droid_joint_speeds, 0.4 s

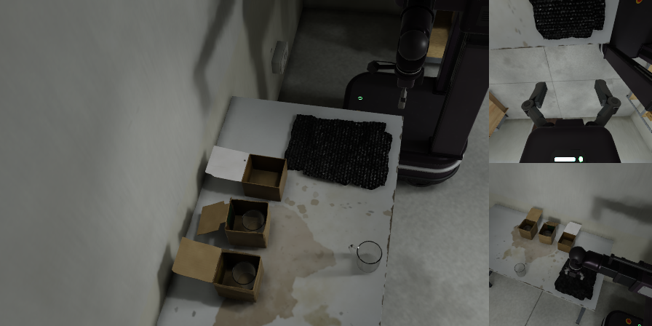R joints -89 48 48 0 -90 89, 63 576 1047, 0 0 -100, 0 -100 0, 70. Torso joints 742. Camera 133 1570 2205, 23 -51 -83, -96 -24 -12

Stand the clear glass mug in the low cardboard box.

[0.00, 0.000, 0.000, 0.00, 0.00, 0.00, 0.00, -0.100]
